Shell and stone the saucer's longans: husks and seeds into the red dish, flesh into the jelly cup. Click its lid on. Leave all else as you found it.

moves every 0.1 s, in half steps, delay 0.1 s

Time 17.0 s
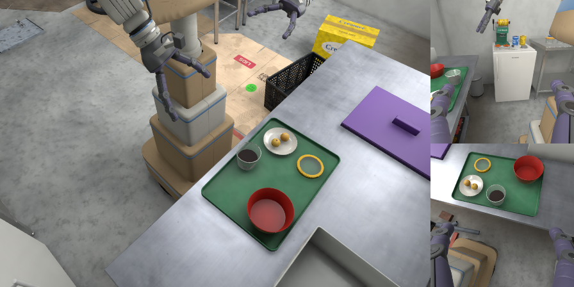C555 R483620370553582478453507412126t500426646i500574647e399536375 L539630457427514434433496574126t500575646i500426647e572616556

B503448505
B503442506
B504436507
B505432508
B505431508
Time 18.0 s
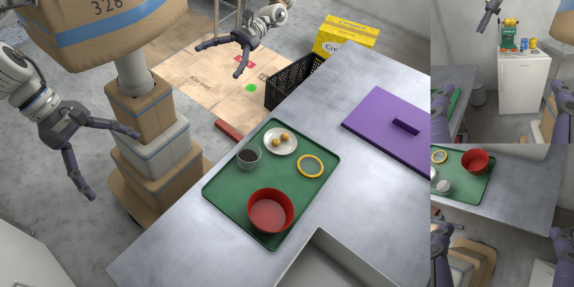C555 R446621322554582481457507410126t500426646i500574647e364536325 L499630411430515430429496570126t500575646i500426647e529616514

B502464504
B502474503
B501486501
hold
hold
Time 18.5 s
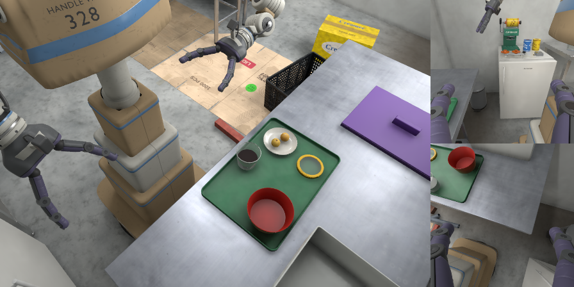C555 R439621311555582481458507410126t500426646i500574647e356535310 L490630401431515430428496570126t500575646i500426647e517616502

R500496504
hold
hold
hold
hold
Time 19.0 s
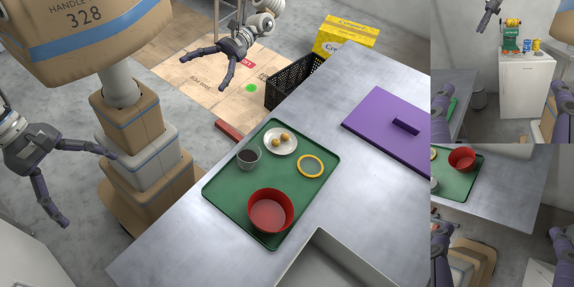C555 R439620311555582481458507410126t500426646i500574647e355535310 L490630401431515430428496570126t500575646i500426647e517616502

hold
hold
R498506502e504502502 L498506502e500510496
R498522502e508512503 L498522502e500528496
R498538502e508526503 L498538502e500542496
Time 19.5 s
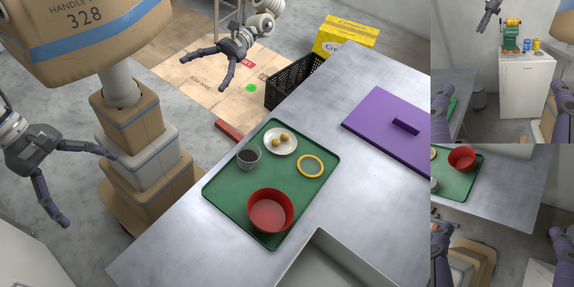C555 R439622311555582481458507410126t500426646i500574647e355536310 L490631401431515430428496570126t500575646i500426647e517617502

R498546502e508536501 L498546502e500548496
R498542500e506536502 L498544502e500546496
R498530502e502530506 L498532500e502542496
R498512502e502514506 Le502524496
R498502502 L500500502
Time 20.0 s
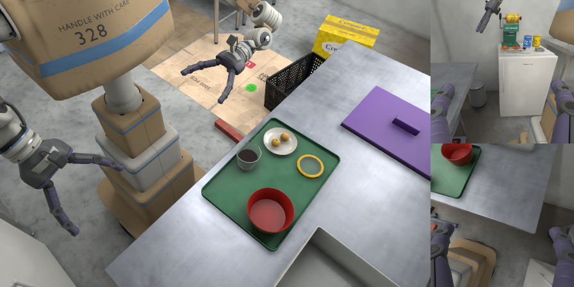C555 R439632311555582481458507410126t500426646i500574647e356544311 L490642401430515430428496570126t500575646i500426647e516628502

hold
L498500502
hold
Rt500504500i500496500 Lt500496500i500505500
R494502502508508500500t500512500i500488500 L502500500t500488500i500512500
R490506503516518499500 L506500500t500488500i500512500
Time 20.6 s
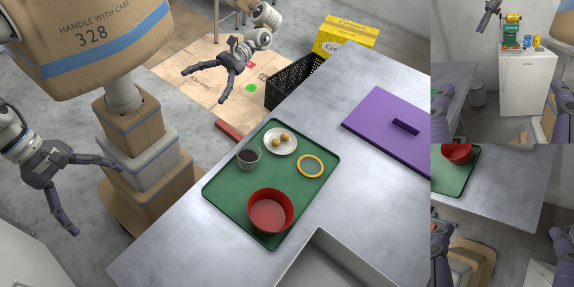C555 R439632311555582481458507410126t500426646i500573647e356544312 L490642401431515430428496570126t500574646i500427647e516629501

R484510503528530498500t500510500i500489500 L512502495502498498500t500490500i500511500
R482512501536542498500t500507500i500490500 L516506493504498498500t500493500i500511500
R478512497546554495500t500506500i500489500 L519508491504498498500t500494500i500511500
R476510496552560495500t500505500i500489500 L523508491504498498500t500495500i500511500
R474504494554564493500t500506500i500489500 L523508491506498498500t500494500i500511500
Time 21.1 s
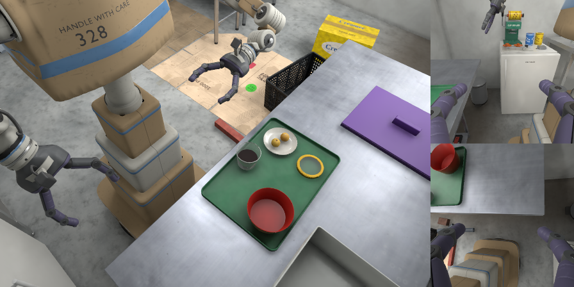C555 R435636311551585487433530432097t500442647i500555647e353547311 L494644399431517429428496569096t500558646i500445647e518629499

R475498492554566493500t500507500i500489500 L523508491506498498500t500493500i500511500
R477494491554566493500t500508500i500489500 L525508488504498496500t500492500i500511500
R479492489554566495500t500508500i500489500 L525506488504498496500t500492500i500512500
R481488489556566495500t500508500i500488500 L525508490506496498500t500492500i500512500
R481486489554564493500t500508500i500488500 L526508492506496498500t500492500i500512500
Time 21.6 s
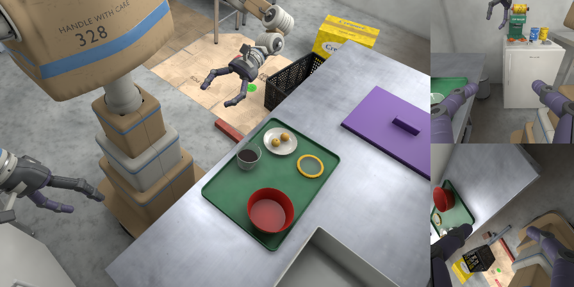C555 R430636309553585499415553502071t500452646i500540647e341556313 L501646396433521429426495568070t500548646i500461647e522627494

R483484489556566493500t500507500i500494500 L525506490504496496500t500492500i500505500
R483484487556564493500t500511500i500494500e467552510 L523506491504498496500t500489500i500506500
R485482487556562493500t500512500e471520516 L525506490506498496500t500488500
R487480489556562493500t500501499i500496499e473488522 L525508490506496498500t500495500i500502500
R487480489558562492500t500504499i500490498 L526508492506496498500t500496499i500508498
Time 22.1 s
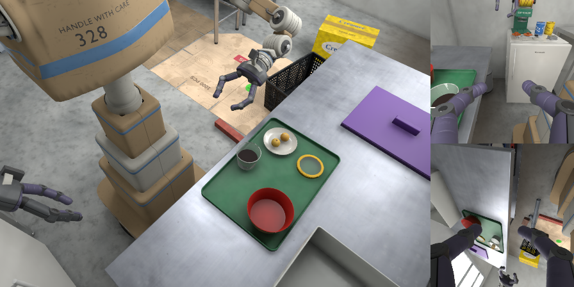C555 R426632305561579508440539570045t500466647i500528647e331567316 L508649393436526428425494565045t500533647i500472647e525624490

R489480491560562490500t500503499i500497499 L526508492506496496500t500496500i500501500
R493480490562560490500t500510499i500492498 L526506492506496496500t500494499i500507499
R495484490562558490500t500502501i500505501 L524506493506496496500t500490498i500512497
R500486492562556490500t500501501 L524506493506496496500t500499500i500498500
R504486494565554490500i500506501 L524508493506496496500
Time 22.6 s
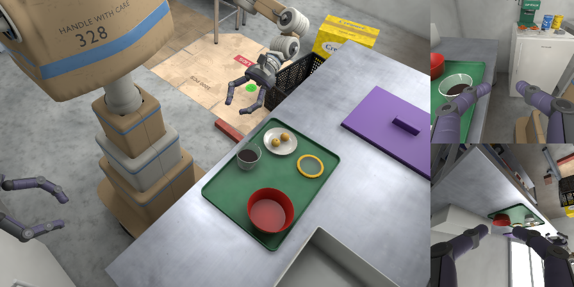C555 R425628302572568512490493599031t500474645i500521645e326563321 L515652390439532428422492562029t500525645i500479646e527622486

R510490497565550488500 L524508493506496496500
R516494499567550488500 L524508493506496496500
R522496503567548488500 L524508493506496496500
R526500504569544488500 L524508493506496496500
R532506506569540488500 L522508495506496494500
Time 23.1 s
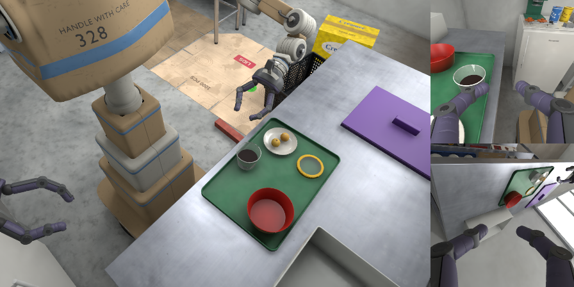C555 R429625301584553512529437572038t500472646i500527646e324566322 L521655388442538427420492559035t500526646i500475646e529620482

R537508508567536490500 L522508495506496494500
R527506508546524493500 L514504497
R510500505518510497500
hold
hold
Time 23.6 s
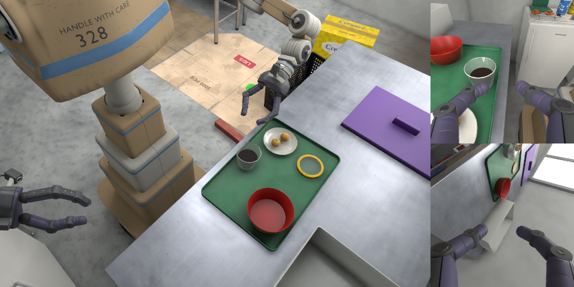C555 R436627301590541511537412528038t500472646i500527646e326573319 L526657386445542428418493557035t500526646i500475646e531618479

hold
L500498502
hold
R498494504
hold
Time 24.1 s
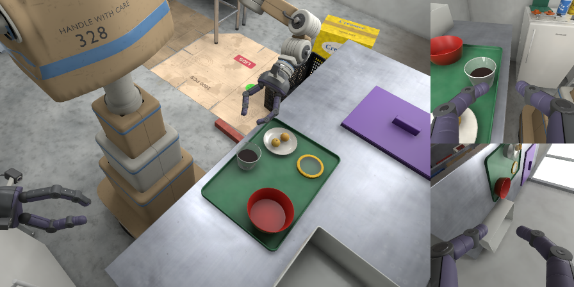C555 R436627301590541511537412529038t500472646i500527646e326572319 L526657386445542428418493557035t500526646i500475646e531618479

hold
hold
R523506509528512494500 L508502500502498498500
R547516515556524491500 L518506497504498496500
R561524518567526490500 L522508495506496496500
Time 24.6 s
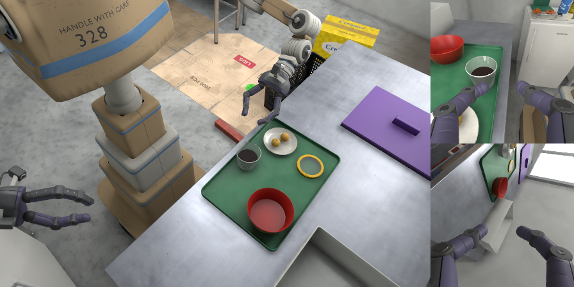C555 R439628303592538511536408515038t500472646i500527646e326574318 L527657386446543427418493557035t500526646i500475646e531617478

R563526520567524490500 L522508495508496494500
R568528524565520488500 L522508497508496494500
R570528526562518490500 L522508499506496494500
R574530529562514490500 L522508499506496494500
R576530531560512490500 L522508499506496494500
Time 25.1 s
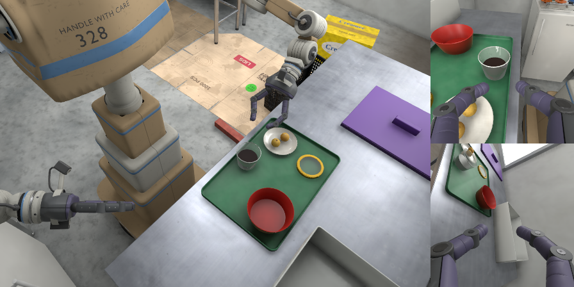C555 R457635308597522512525415454038t500472646i500527646e336593312 L533660384451550428416494553035t500526646i500475646e532614474

R578534533558508492500 L520508499506496494500
R580534537556506493500 L520508499506496494500
R581532539554504493500 L520506499506496494500
R583532541554502495500 L522506499508496494500
R583530543552500495500 L520506501508496494500
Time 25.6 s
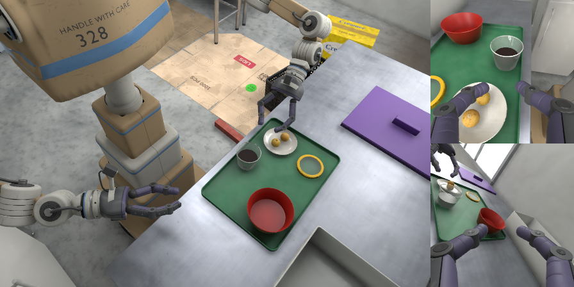C555 R478644317599508515517449416038t500472646i500527646e354616312 L540663383456556430414496550035t500526646i500475646e533612471

R581530545550498495500e586560529 L520506501506496494500
R581528551550496497500 L520504503506496494500
R584526555550494497500 L520504503505496492500
R575524553546492497500 L518504501505496492500
R565520550538492498500 L514504501506498494500
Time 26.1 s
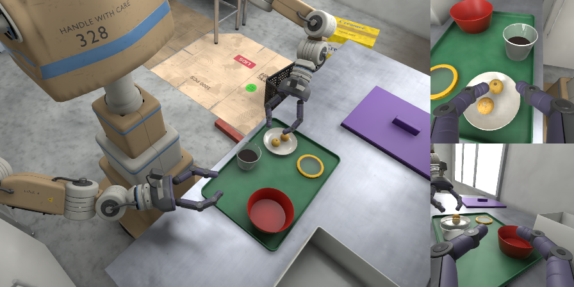C555 R501652329598497520519491402038t500472646i500527646e376632321 L546666383462563432412498547035t500526646i500475646e534609468

R551514541530494500500 L510500501506498496500
R534508528520496501500 L506498502
R515504517512498499500
R502498506
hold
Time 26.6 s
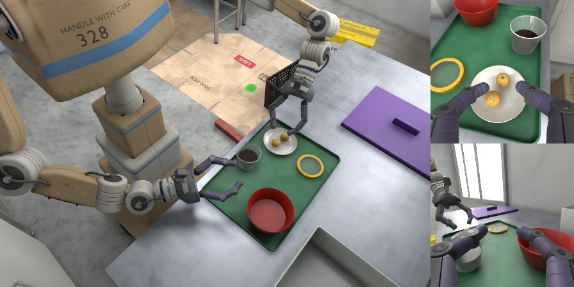C555 R511655338597491523524511404038t500472646i500527646e389638330 L549667383465565433411499546035t500526646i500475646e535607465

L496496502
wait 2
R498498500
L494494500
L490492501
hold
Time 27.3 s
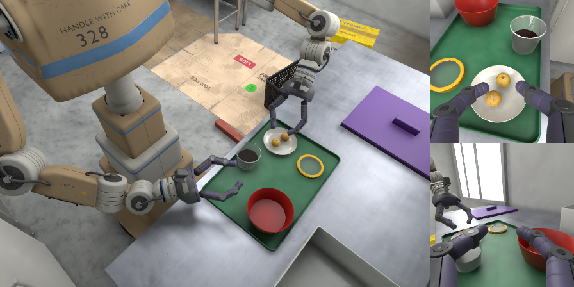C555 R511655337597491523524511403038t500472646i500527646e389638330 L549666383465565433411499546035t500526646i500475646e535607466

hold
hold
R498498498500498500500 L492510495502502498500
R500498498498496502500 L487524487504502498500
R500500498 L483532481504502498500
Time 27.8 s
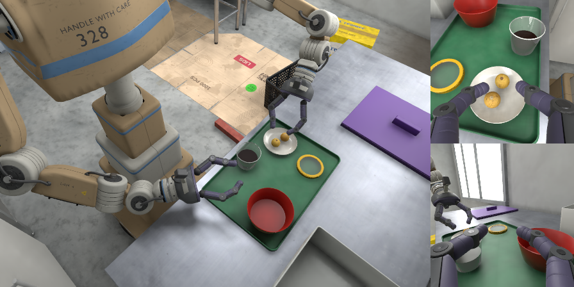C555 R511655337597491523524511404038t500472646i500527646e390638330 L548667383465566434411499546035t500526646i500475646e535607465

R500500498498498500500 L483532479504504498500
R498498500498498500500 L485524481
L489512487t500495500i500504500
hold
L494498500t500495500i500504500
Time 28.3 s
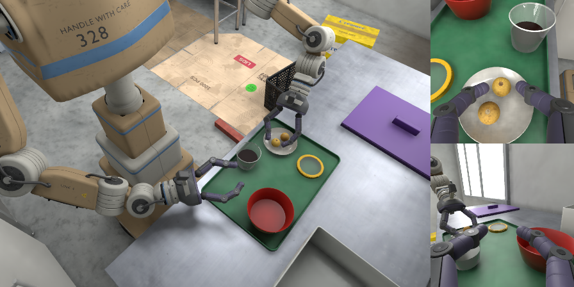C555 R511656337596493525526509404038t500472646i500527646e391637329 L546675378464568436413499548034t500526646i500475646e532608456

Lt500495500i500504500
Lt500495500i500504500
Lt500495500i500504500
Lt500498499i500504499
Lt500493497i500512496
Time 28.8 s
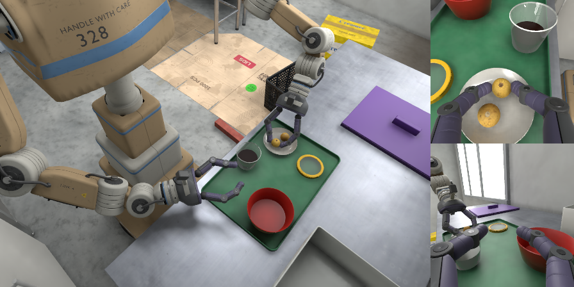C555 R511656337596493525526509404038t500472646i500527646e391637329 L545675377464568436412499548023t500519646i500479647e532608456

Lt500489495i500519493
Lt500488495i500519493
R498498502 Lt500487495i500519493
hold
hold
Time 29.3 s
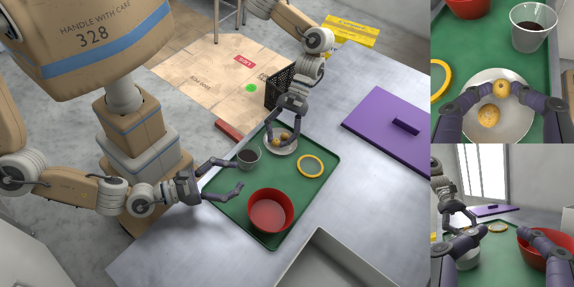C555 R511656337596493525526509404038t500472646i500527646e391637329 L545675377464568436412499548020t500518645i500481646e532608456

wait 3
R496496500 L494498504
hold
R496496500
hold
hold
L492482500500498502500
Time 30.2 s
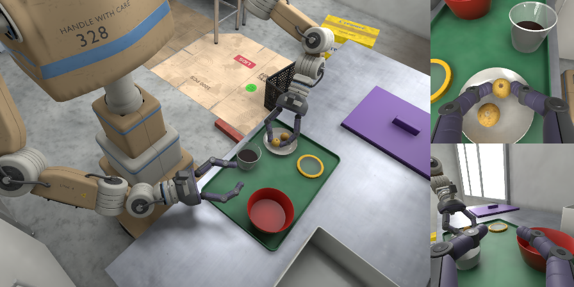C555 R511656337596493525526509404038t500472646i500527646e390637329 L545675378464568436412499548020t500517645i500481646e532608456

R498498502 L490466495500494506500
R500498506 L483454481501488514500
R501498510 L474454468501480524500
R501500512 L467456452502472534500
R503500514 L460462440503466542500
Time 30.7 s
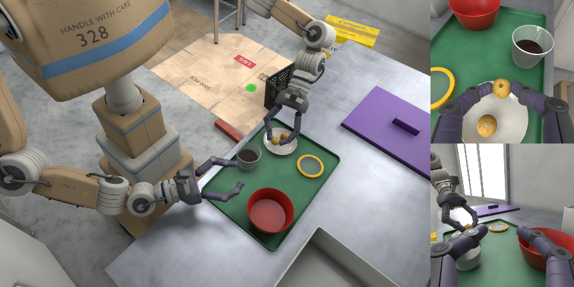C555 R512656338596493525526509404038t500472646i500527646e391637329 L543668374463565434409490540020t500517645i500481646e532608458

R503500514 L458466436503464546500
R503500516 L458466434503464550500
R503500516 L460468438505468548500
R503502516 L460468440505470548500
R503502512 L467474452502476540500
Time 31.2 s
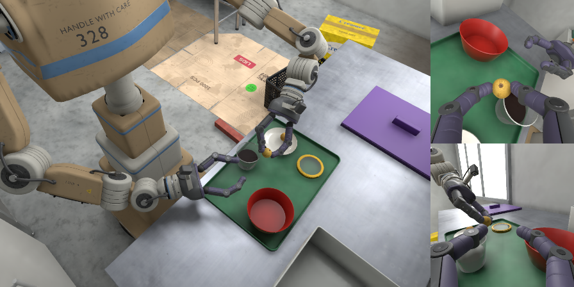C555 R513657341596493526526509404038t500472646i500527646e392638331 L534659356461552424414451511020t500517645i500481646e527613451

R503500510 L474478464502482530500
L485486481501490516500
hold
hold
hold
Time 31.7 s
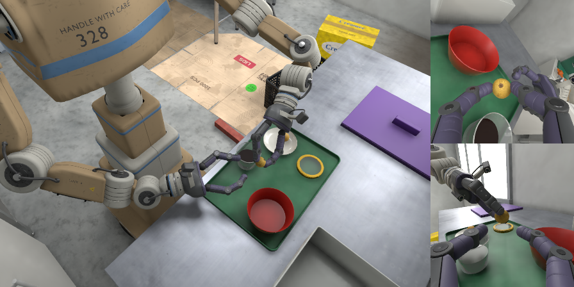C555 R514658343596493525526509404038t500472646i500527646e393638332 L529655348461545420426433499020t500517645i500481646e524615447

hold
hold
L496496504
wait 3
R508496505 Lt500485494i500524490
R521496511 Lt500484494i500525489
R533494514498498500500
R537494516 L498496502498500502500
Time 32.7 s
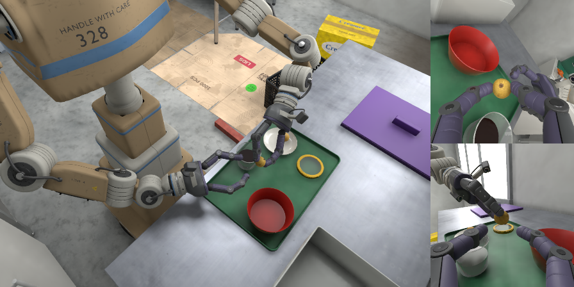C555 R516657344596493525526509404038t500472646i500527646e395638333 L529655348461545420426433499019t500517646i500481646e524616447

R537494514
R531494510
R520494507 L494496504
R512496505t500506499i500495500
hold
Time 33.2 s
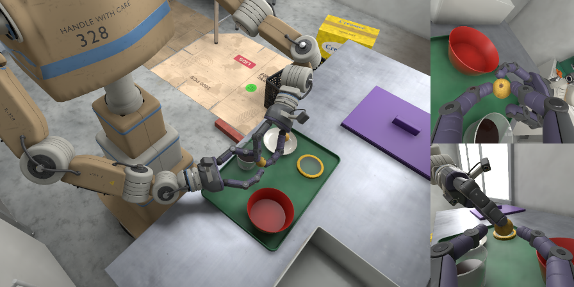C555 R525657346596493526527509404038t500472646i500527646e405636336 L529655348460544419427432500019t500517646i500481646e524615447

R500496502t500506500
Rt500504500i500495500
Rt500504500i500495500
Rt500505500
Rt500505500i500501500
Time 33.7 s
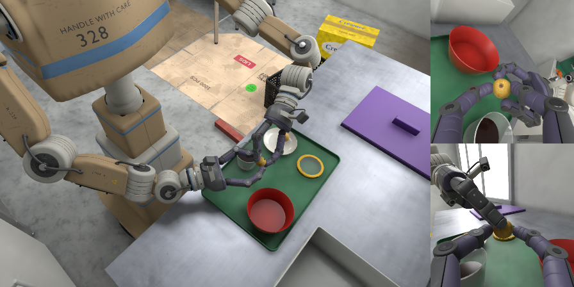C555 R526657347596493526527509404025t500480646i500521647e406636337 L529655348460544419427432500019t500517646i500481646e524615447

Rt500503499i500494498
Rt500509496i500484494
Rt500514493i500474489
Rt500516493i500474489
hold
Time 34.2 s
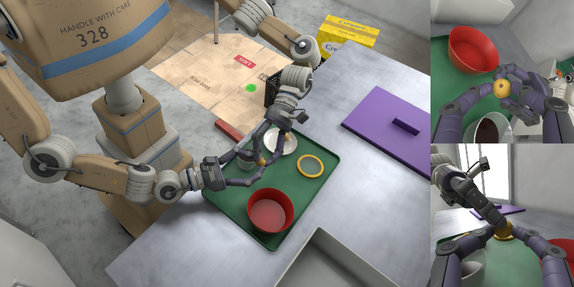C555 R526657347596493526527509404019t500483645i500519646e406636337 L529655348460544419427432500019t500517646i500481646e524615447

hold
hold
Rt500513495i500480492 L498494502t500486494i500521491
Rt500511496i500483494 L500492502t500488496i500518493
Rt500509497i500485495 L500490502t500490496i500516494
Rt500508497i500486495 Lt500491497i500514495
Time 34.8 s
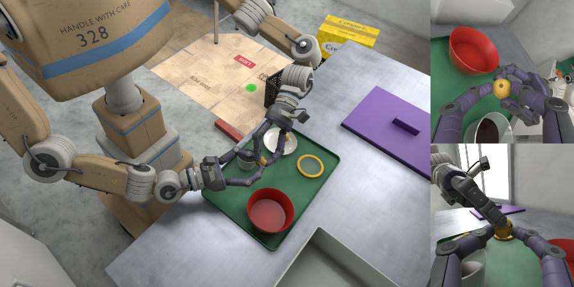C555 R526657347596493526527509404019t500483645i500518646e406636337 L530655348460544419427432500020t500518646i500481646e524615447

Rt500508497i500487496 L498496502t500494498i500510497
Rt500507497i500488496 L496500502
Ri500489496 L496502502
Ri500489497 L496502502t500493497
Rt500507498 L498502502
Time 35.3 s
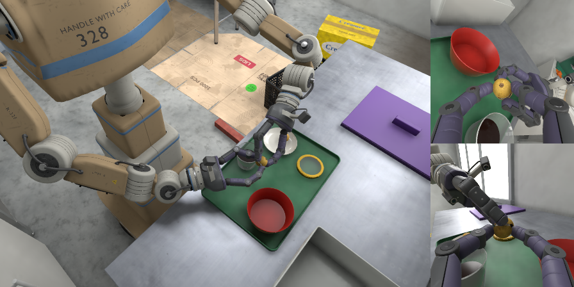C555 R526657347596493526527509404020t500482646i500519646e406636337 L530655348460543419427432500021t500519646i500481646e525614446

Ri500490497
L498500504
Rt500506498
L496494504
L494488502
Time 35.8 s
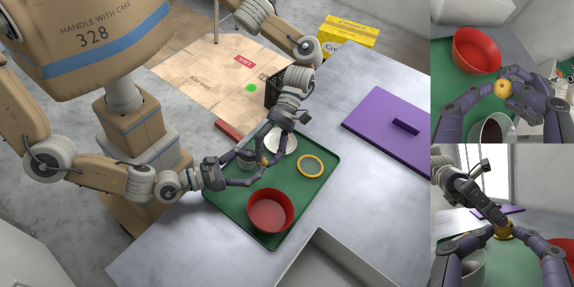C555 R526657347596493526527509404020t500482646i500519647e406636337 L531656348460543419427432500021t500519646i500482646e525613445

L496482504
L500478504
L508472505
L514470507
L510478505
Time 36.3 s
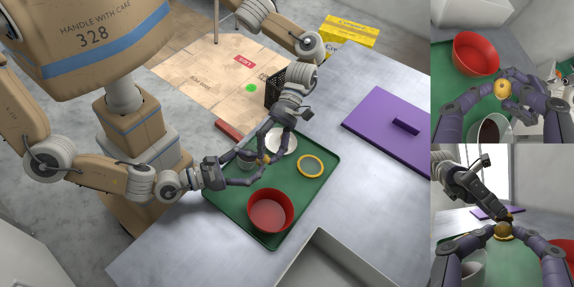C555 R526657347596493526527509404020t500482646i500519647e406636337 L532652349460544419427432499021t500519646i500482646e526612446

hold
L494494502
hold
hold
hold
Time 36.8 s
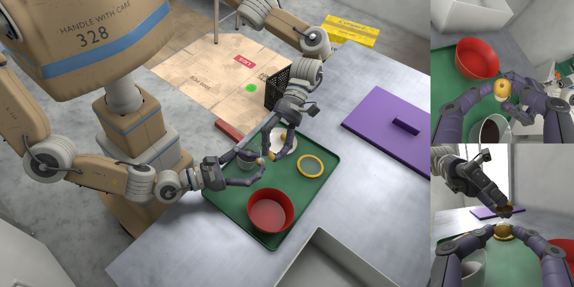C555 R526657347596493526527509404020t500482646i500519647e406636337 L534650349460544419427432500021t500519646i500482646e527609445

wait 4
R489496491498506506500t500507497i500487495 L491500491501498492500t500491497i500511496
R481496477499512512500t500508497e473498478 L489502477501496484500t500490497e494510500
R474496466497518520500 L486506463502492474500i500512495e488518497
R471498460496524526500t500509497 L489512455502490468500e479522485
R471500458496528532500 L491518450504488462500e474524476
